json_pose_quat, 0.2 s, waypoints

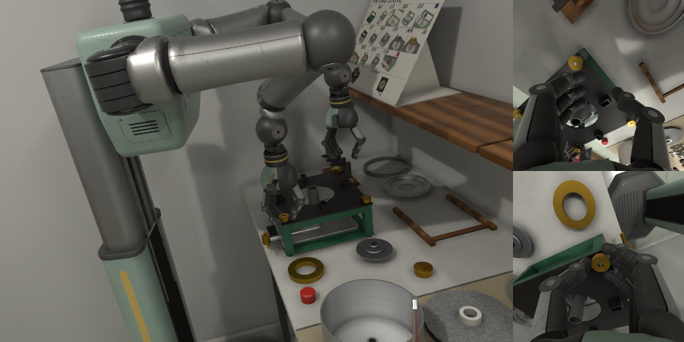R 303 -17 925, -1 -1 -100, -99 15 0, 23, tips 0 -18 145, 23 13 146, 0 23 148, -23 13 146. L 501 203 983, 1 0 -100, 85 -53 0, 37, tips 0 28 145, 23 -26 147, 0 -26 146, -23 -26 146. Base. Camera 339 -950 1448, -9 92 -38, 99 2 -17
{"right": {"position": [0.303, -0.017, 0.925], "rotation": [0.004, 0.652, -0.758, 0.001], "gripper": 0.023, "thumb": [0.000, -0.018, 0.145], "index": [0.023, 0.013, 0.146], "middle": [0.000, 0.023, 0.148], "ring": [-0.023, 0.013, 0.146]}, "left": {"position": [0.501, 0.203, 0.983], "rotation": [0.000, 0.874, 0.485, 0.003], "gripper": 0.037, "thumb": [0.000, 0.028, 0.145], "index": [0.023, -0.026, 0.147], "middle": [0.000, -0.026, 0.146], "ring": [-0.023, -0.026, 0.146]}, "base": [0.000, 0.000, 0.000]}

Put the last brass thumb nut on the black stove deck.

{"right": {"position": [0.304, -0.016, 0.925], "rotation": [0.002, 0.445, -0.896, 0.003], "gripper": 0.008, "thumb": [0.000, -0.014, 0.144], "index": [0.023, 0.014, 0.146], "middle": [0.000, 0.011, 0.144]}, "left": {"position": [0.502, 0.203, 0.982], "gripper": 0.038, "thumb": [0.000, 0.029, 0.144]}, "base": [0.000, -0.001, -0.001]}
